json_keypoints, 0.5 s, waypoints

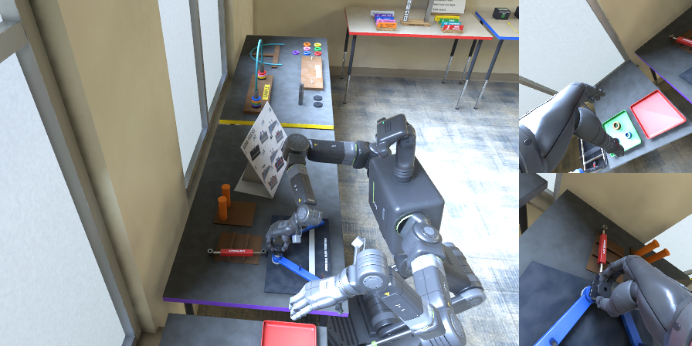R 482 12 89, 0 0 -100, 91 -41 0, 25, tips 14 27 124, 25 65 125, 6 67 125, -10 41 58, -21 40 53. L 452 461 370, 0 0 -100, -98 21 0, 96, tips 15 12 123, 21 -106 124, 4 -106 125, -13 -107 122, -28 -104 102. Base. Camera 663 1043 1313, -8 -77 -63, -99 10 0
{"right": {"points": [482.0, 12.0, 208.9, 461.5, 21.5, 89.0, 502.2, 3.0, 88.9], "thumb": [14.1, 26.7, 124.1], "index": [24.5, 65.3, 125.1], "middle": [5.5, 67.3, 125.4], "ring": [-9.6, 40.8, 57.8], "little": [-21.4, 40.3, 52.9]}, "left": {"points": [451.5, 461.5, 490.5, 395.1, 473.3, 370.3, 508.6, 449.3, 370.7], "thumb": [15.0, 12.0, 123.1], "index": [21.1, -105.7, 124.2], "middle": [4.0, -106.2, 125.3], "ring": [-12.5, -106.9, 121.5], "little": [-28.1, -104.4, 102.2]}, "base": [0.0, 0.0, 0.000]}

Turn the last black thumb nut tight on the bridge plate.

{"right": {"points": [481.0, 10.8, 208.9, 467.9, 17.9, 88.9, 494.5, 3.8, 88.9], "thumb": [18.5, 55.6, 113.5], "index": [21.8, 50.2, 120.2], "middle": [5.3, 50.7, 118.4], "ring": [-10.6, 42.1, 56.5], "little": [-21.4, 41.5, 50.6]}, "left": {"points": [450.9, 460.3, 491.4, 394.5, 472.2, 371.2, 508.0, 448.1, 371.6]}, "base": [-0.1, -0.1, 0.000]}
